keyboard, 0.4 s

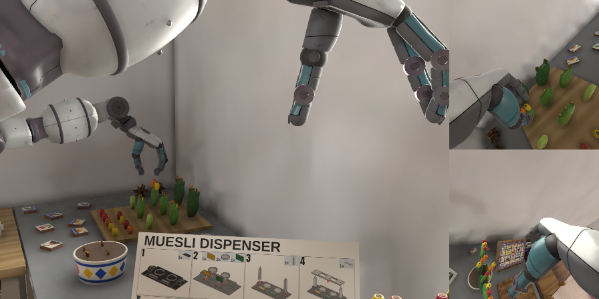R 153 69 550, 10 99 -3, 95 -10 -28, 119, tips 21 -14 152, 30 130 154, 6 130 155. L -271 456 1772, -2 100 3, -99 -2 -17, 33, tips 21 -31 153, 33 -85 154, 9 -85 155. Camera 629, 0 21 98, 100 -1 0

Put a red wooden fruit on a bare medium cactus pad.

L> a43 f24 s38 q23 l1
